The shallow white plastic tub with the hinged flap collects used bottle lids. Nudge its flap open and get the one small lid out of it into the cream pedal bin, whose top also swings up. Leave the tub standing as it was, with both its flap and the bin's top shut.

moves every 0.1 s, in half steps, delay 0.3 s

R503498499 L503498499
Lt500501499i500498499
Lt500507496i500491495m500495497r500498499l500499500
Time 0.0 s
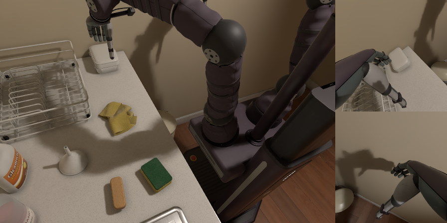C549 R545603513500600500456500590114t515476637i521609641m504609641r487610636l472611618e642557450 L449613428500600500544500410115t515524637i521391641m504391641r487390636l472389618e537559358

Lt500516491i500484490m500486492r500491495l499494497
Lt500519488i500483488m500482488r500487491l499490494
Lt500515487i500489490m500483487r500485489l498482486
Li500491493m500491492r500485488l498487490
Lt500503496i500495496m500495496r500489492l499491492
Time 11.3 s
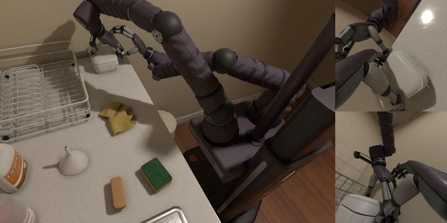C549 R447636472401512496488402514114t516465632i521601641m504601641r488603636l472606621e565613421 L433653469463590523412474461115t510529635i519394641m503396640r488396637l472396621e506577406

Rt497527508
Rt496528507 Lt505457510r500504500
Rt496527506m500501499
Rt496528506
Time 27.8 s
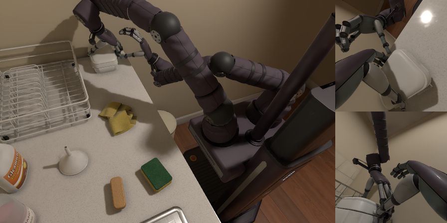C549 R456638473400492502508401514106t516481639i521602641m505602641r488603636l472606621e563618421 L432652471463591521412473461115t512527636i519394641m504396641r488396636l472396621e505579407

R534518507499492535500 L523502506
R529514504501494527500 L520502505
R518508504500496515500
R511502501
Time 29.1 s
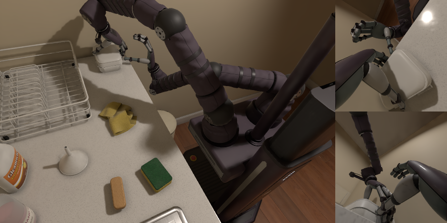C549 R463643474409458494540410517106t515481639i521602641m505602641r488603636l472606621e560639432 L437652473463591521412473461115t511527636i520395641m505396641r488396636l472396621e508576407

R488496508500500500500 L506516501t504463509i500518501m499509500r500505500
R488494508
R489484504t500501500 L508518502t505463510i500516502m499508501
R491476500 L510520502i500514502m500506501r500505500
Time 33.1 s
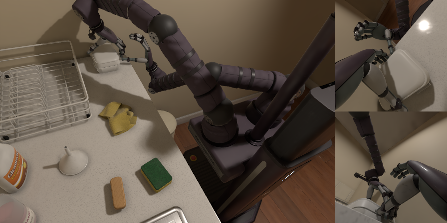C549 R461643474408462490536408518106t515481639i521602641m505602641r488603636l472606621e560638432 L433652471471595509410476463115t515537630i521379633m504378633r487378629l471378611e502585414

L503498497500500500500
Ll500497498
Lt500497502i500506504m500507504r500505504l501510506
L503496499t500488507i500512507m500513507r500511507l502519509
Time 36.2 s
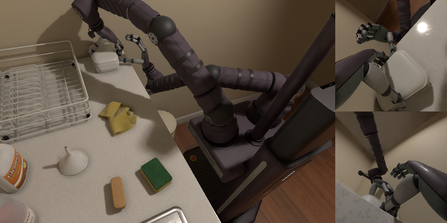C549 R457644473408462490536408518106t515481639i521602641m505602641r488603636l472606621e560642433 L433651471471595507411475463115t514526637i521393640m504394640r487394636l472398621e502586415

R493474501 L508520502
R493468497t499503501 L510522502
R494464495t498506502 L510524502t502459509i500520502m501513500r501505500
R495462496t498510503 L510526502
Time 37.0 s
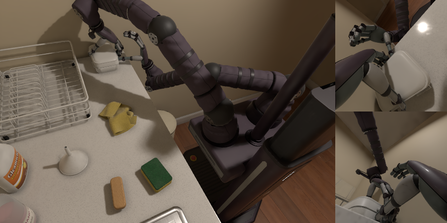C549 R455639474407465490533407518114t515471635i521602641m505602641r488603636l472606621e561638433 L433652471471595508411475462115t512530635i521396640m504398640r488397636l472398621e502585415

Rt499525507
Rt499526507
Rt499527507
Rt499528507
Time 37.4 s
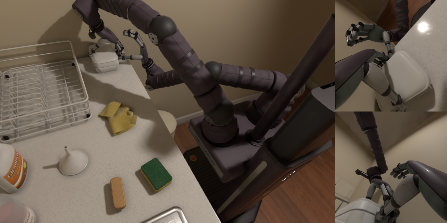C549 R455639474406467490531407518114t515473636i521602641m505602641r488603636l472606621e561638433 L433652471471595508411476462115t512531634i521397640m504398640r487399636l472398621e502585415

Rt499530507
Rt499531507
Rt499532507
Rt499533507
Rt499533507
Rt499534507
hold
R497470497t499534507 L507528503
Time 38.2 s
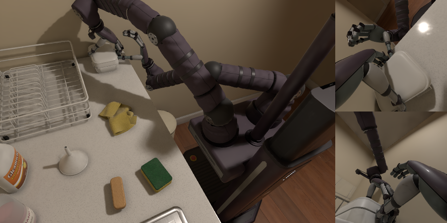C549 R455640474406467490531407518112t515475637i521602641m505602641r488603636l472606621e561637433 L433652471471595508411476462115t512531634i520397640m504399640r487400637l472398621e502585415

R497468497 L507530503
R495464496t498534507 L507532503t503455511r500504500
R495460496t498533507 L508534502
R495460496 L508536502
R495462496
Lt503454512i500517502r500504500
hold
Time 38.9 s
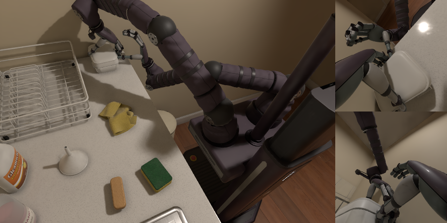C549 R455639474406467490531406518113t515474637i521602641m505602641r488603636l472606621e561637433 L433652471471595509411476462115t512532634i520397640m504399640r487401636l472398621e502585414

hold
hold
Rt498534508
Lr501502500
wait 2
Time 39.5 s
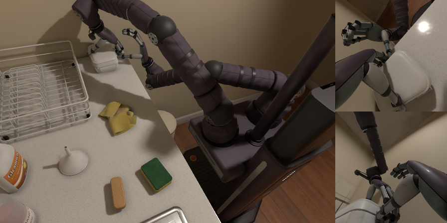C549 R454638474406467490531407518114t514472636i521602641m505602641r488603636l472606621e561636433 L433653471470595509411476462115t512534633i520397641m504399640r487401636l472398621e502585414

Rt499536509
hold
Rt499537509
hold
R501472498t499538509 L505532503
R502472501t499539509 L504534502
R504468502 L504536500
R505464503t500540509 L504540500
R505458503 L504544500
R502464501t499531505 L504546502
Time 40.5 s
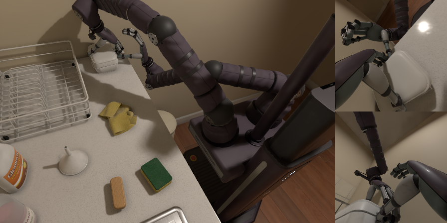C549 R454637474406467490531407518114t514472636i521602641m505602641r488603636l472606621e561636433 L433653471471595509411476462115t512534633i520397640m504399640r487401636l472398621e502585414

R500468500 Lt503457514i501515502m500509501
Rt499527504 Lt503463513i501512502m500507501
Rt500526504 Lt503467513i501509502m500506501r500503500
L503542499t503472512i502505501m500504500r500502500
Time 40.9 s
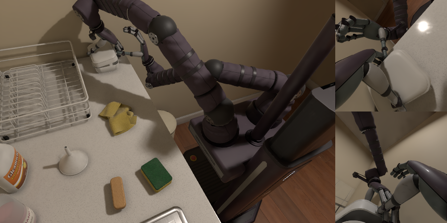C549 R455635474407466490532407518103t514484640i521602641m505602641r488603636l472606621e561634433 L433653471470595508411475461115t512536631i520396640m504397640r488399636l472398621e502585415

Rt500524504 Lt503477511i502502501m500502500r500501500
Rt500523504
Rt500522504 L504540500
R498482499t500521504 L505530498
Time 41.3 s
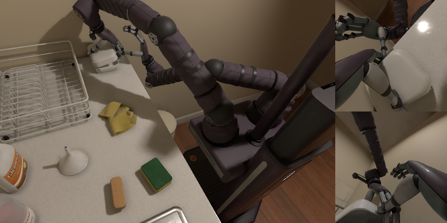C549 R455634474407465490533407518102t514485640i521602641m505602641r488603636l472606621e561634433 L433654471470595507411475461115t512539630i519395640m504396640r488399635l472398621e502586415

R495488497 L505520498
R495494497t500520504 L505512498
R495496496 L505504498
R497494497t498514503
Rt498510502
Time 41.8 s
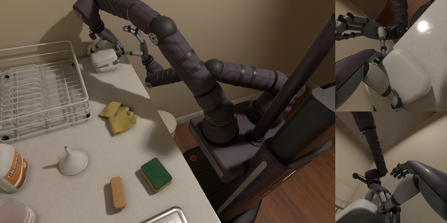C549 R455634474407465490533407518099t516488641i521602641m505602641r488603636l472606621e561635433 L433653471470595506411475461115t512538630i519394640m504396640r488398635l472398621e502586415

R499490497t497507501 L509508500
Rt497505501
Rt497503500
Rt497499500i500502500m499503500r500502500l500502499
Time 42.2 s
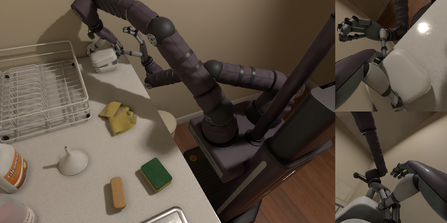C549 R455635474407464490534408518095t516492643i521602641m505602641r488603636l472606621e561636433 L433653471471596507411476461115t513537631i519393640m504395640r488398635l472398621e501586415

R501494498t497497499
R501500498t497497499m500502499
R503510499t497497499 Lm500504501
R503518499t498496499 L508506502
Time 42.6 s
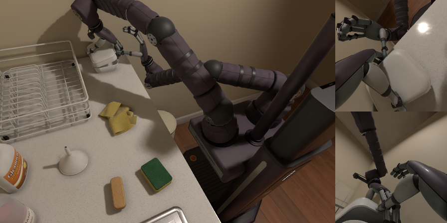C549 R455635474407464490534408518101t515488641i521604641m504604641r487605636l472607620e561635433 L433653471471596507411476462115t512537631i519394640m504395640r488398635l472398621e502586415

R505524498t498495498 L508504502
R503522497t498496498
R503518497t499497499 L506502501t503482508m499504500r500502501
R501514498t500496499 Li500503500
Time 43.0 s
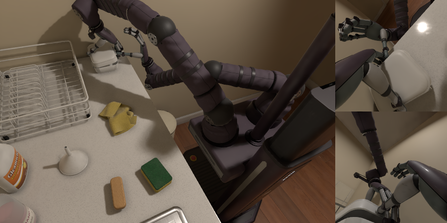C549 R456638474407464490534408518107t514483640i521604641m504605640r487605636l472608620e561637433 L433653471470595507411475462115t512535632i520395641m505396640r488399636l472398621e502586415

R497512497t500495499
R494506495t500494498 Lt502485506m500503500r500501500
R492496494t501492497
R490484493t501490497 Li499503501m501503500
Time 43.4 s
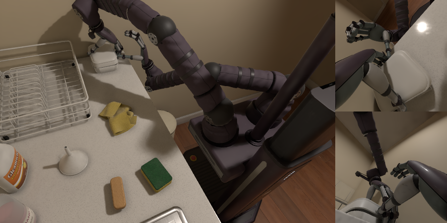C549 R456640474408462490535408518104t514485641i521604641m504605640r487605636l472608620e561640434 L433652471470595507411474463115t513533633i520395641m504397641r488399636l472398621e502586415

R489476490t501489496
R486474487t501490496
R484476482
R481480478t503497499
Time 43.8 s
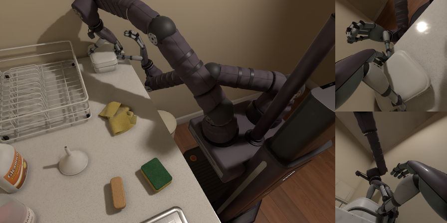C549 R455639474408463490535408518107t514482640i521604641m504605640r487605636l472608620e561640434 L432652471469595507411474463115t513530635i520394641m504396640r488398636l472398621e502586415

R481482478t506500501
R483486479t507504502 Lt503484506i501503500m499503500r500501500
R487488481t507507503
R488490483t507509503
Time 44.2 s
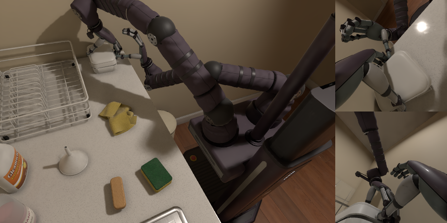C549 R454637472407465490533407517114t511474636i521604641m504605640r487605636l472608620e560637433 L431652470469595507411474463115t512531634i520395641m505397640r488399636l472398621e502586415

Rt508508503 Lt503483507
Rt509508503
Rt506507502
Rt503507502
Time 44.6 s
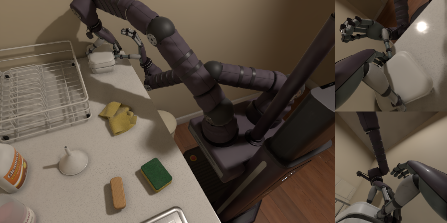C549 R453636471406466490532407517111t514478638i521604641m504605640r487605636l472608620e560636432 L431652470470595507411474463115t512533633i521397641m504398640r488399636l472398621e501586415

Rt500506502
Rt499503501
Rt497500500
Rt495499499
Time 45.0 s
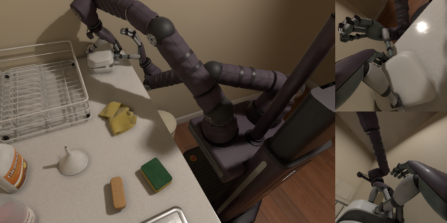C549 R452636471407465490533407517106t522484640i521604641m504605640r487605636l472608620e560636432 L431652470470595507411475463115t510537631i521398641m504398640r488399636l472398621e501586415

R496496494t494501500i500499500m500498500r500498500l500498501
R503500499t494502500
R511506505t495504501i500499500 L517504506
R518510508t495504501e500518500
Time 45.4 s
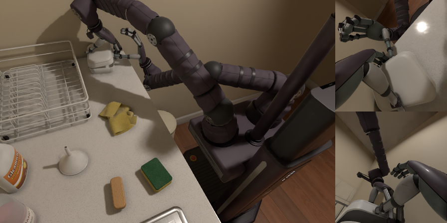C549 R453636470407465490533407518107t520482639i521604641m504604640r487604636l472607620e560636432 L431652470470595507411474463115t510537631i521398641m504398640r488399636l472398621e501586415

R523514508 L514502504t504479509
R524512505t497502501 Lt503481508m500502500
R526512505t498502500 Lt501484506m501503500
R526514505t499502500 Lt501487505i500504501m501506500
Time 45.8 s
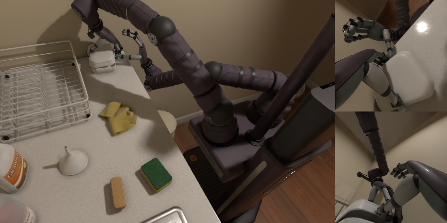C549 R455638472407464490534408518105t515483639i521603641m504603640r488603636l472606621e560637431 L433652471470595507411474463115t512533633i521397641m504397640r488399636l472398621e502585415

R524516505t500501500 Lt500487505i500506502r500501500
R517518501t501497500 Lm501508501r500501500
R512516499t502497500 Lt500485506i500507501
Rt502498500
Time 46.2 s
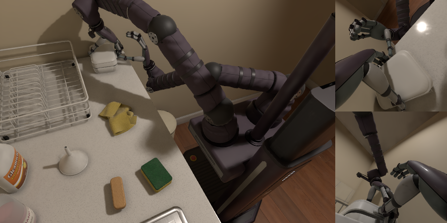C549 R459641473408462490535408518103t513485640i521603641m504603640r488603636l472606621e560637431 L433652471470595507411474463115t512530635i521395641m504395640r488398636l472398621e503585415

Rt501499500 Lt500483506m500507500r500502500
R503500499
Lt499484507
hold
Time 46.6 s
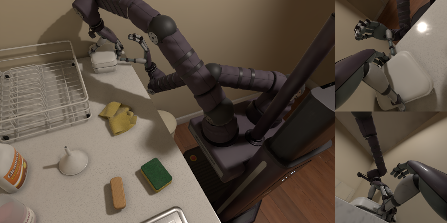C549 R460643473408462490536408518106t515482640i521603641m504603640r488603636l472606621e560638431 L433652471470595507411475462115t511531634i521397641m504397641r488398636l472398621e502585415

R500498496
R491500487
R480502476500502500500
R474502475
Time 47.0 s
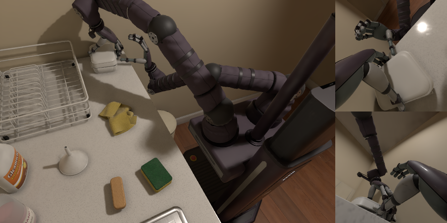C549 R460643473408462490536408518106t515481640i521603641m504603640r488603636l472606621e560639431 L433652471470595507411475462115t510531634i521397641m504397641r488399636l472398621e502585415

R476500485
R483498499
R490496508
R494486508 Lt502484507r500502500
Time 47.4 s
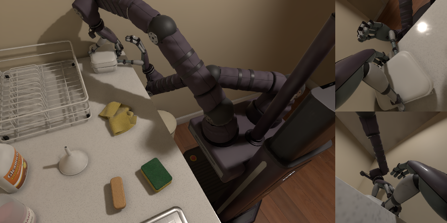C549 R456643469408462491536408517106t515481640i521603641m504603640r488603636l472606621e560641431 L433652471470595507411475462115t510531634i521397641m504397641r488399636l472398621e502585415

R495480506
R496476505
R495476502t498504501 L505506503
R492476498t498507502
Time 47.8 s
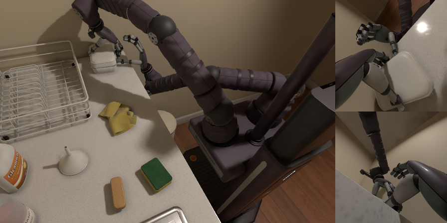C549 R455643470407463491535408518110t516478638i521603641m504603640r488603636l472606621e560642432 L433652471470595507411475463115t510532633i521398641m504398641r488400636l472398621e502585415

R488478492t497509503 Lm500504500r500502501
R485476489t497512504
R483474485t497514504 Lt503485507i500499500m500501501r499500500
R482472483t497517505
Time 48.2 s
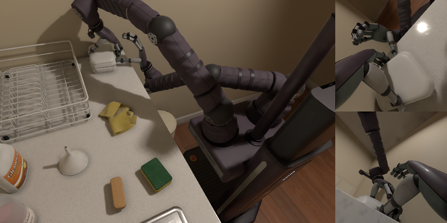C549 R453641470407465491533407518114t517473636i521603641m504603640r488603636l472606621e560640432 L432652470470595507411475462115t510533633i521399642m504399641r488401636l472398621e502585415

R482470481t496519505 Lt504483508
R487476485t495514504 Lt505479510m500500499
hold
R497492497
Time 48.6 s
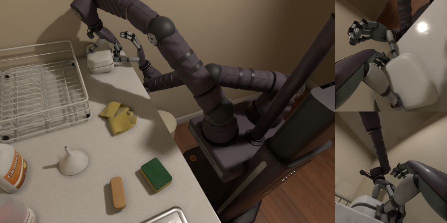C549 R451637468407465490533407518105t517483640i521603641m504603640r488603636l472606621e560639431 L432652471470595507411475463115t510536631i521399642m504400641r487401636l472398621e502585415

Rt495505501 Li500499500m500499500
Rt495504500
Rt495502500
Rt494502500
Rt494501500
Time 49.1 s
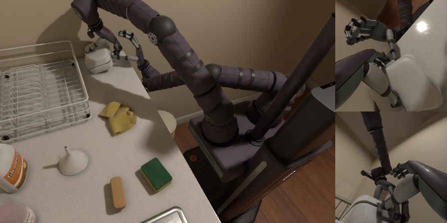C549 R450637467407464490534408518101t516487641i521603641m504603640r488603636l472606621e560639430 L432651470469595507411474463115t510535632i521398642m504400640r487401636l472398621e502585415

Rt494501500
Rt494500500
hold
Rt495500499
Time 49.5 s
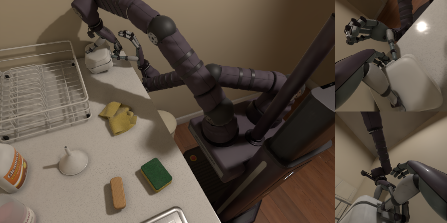C549 R451637467407464490534408518103t515485641i521603641m504603640r488603636l472606621e560639430 L432651470469595507411474463115t510534632i521398642m504399641r487401636l472398621e502585415

hold
Rt495500499
R498498499
R502504501501502503500t495500500
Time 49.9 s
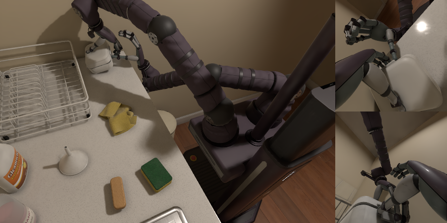C549 R451637467407464490534408518105t515483640i521603641m504603640r488603636l472606621e560638430 L432651470469595507411474463115t510534632i521398642m504399641r487401636l472398621e502585415

R505510503502502496500
R506512505502502492500
R506514507503502488500t496501500
R507514510503500488500t497501500 Lt504482507i500501500m500501500r500501500
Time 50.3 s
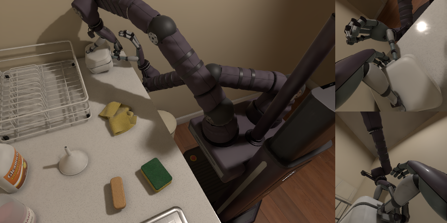C549 R451637468407465490533407518106t515482639i521603641m504603640r488603636l472606621e560638430 L432651470469595507411474463115t510534633i521398642m504399641r487401636l472398621e502585415

R509512509502500486500t498501500 Lt504482507i500502500
R510510507503500484500 Lt504482507
R518504504501502483500 Lt504482506i500502500m500501500
R530498501503502484500t503499500e504458469 Lt504481506i500502500
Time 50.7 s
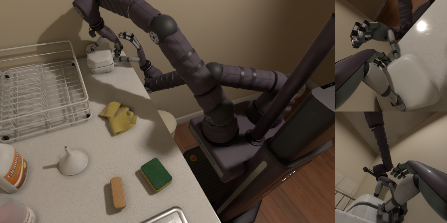C549 R452640468404472490526405517106t513482639i521603641m504603640r488603636l472606621e560635429 L433650471468595507411473462115t511528635i521398642m504400641r487401636l472398621e503584415

R531496499501500487500 Lt503478507i500505500m500504500r500501500l500501500
Rt503499500 Lt503478508i500505500m500504500r500502500
Lt504478507i500505500m500504500
Lt504477507i500504500m500504500
